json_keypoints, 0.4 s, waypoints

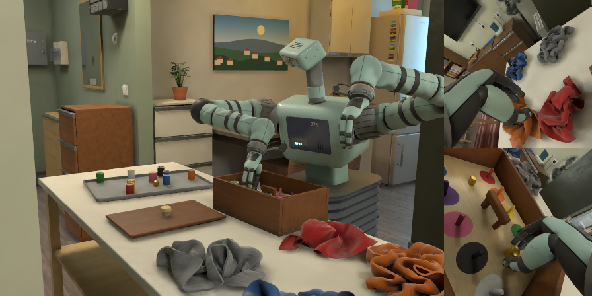R 483 40 69, 0 0 -100, 97 26 0, 24, tips 13 21 105, 18 57 105, 3 57 105. L 520 387 261, 0 0 -100, -96 -28 0, 21, tips 12 -23 104, 18 -56 105, 3 -56 105. Base. Camera 1515 948 442, -69 -70 -17, -71 70 0
{"right": {"points": [483.5, 40.2, 188.9, 461.9, 34.5, 69.0, 504.6, 46.0, 68.9], "thumb": [12.9, 20.5, 104.8], "index": [17.8, 57.4, 105.2], "middle": [3.0, 57.3, 105.4]}, "left": {"points": [519.9, 387.7, 381.3, 500.7, 381.5, 261.3, 539.8, 392.8, 261.3], "thumb": [12.4, -22.7, 104.1], "index": [17.6, -56.1, 104.9], "middle": [2.9, -56.0, 105.1]}, "base": [0.0, 0.0, 0.000]}

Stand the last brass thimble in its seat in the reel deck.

{"right": {"points": [483.3, 39.9, 193.1, 460.1, 33.8, 73.2, 506.2, 46.2, 73.1], "thumb": [13.0, 18.8, 104.7], "index": [17.8, 59.2, 105.2], "middle": [3.0, 60.1, 105.4]}, "left": {"points": [520.0, 387.4, 381.4, 500.6, 381.3, 261.3, 540.0, 392.7, 261.4], "thumb": [12.8, -23.1, 104.0]}, "base": [0.0, 0.1, 0.000]}
